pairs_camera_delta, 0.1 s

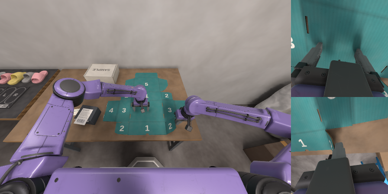R 202 163 623, -16 60 78, 99 9 13, 0. L -33 95 755, 0 60 80, 100 0 0, 93. Base. Head 0 53. Camera 672, 0 -61 -79

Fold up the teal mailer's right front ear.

R: position x=-45 y=-2 z=-1 | L: position x=-1 y=+8 z=+9 rotation rx=-0.5 ry=-0.1 rz=+0.0 grip=+1 | base forward=+0 left=+0 turn_left=+0.0
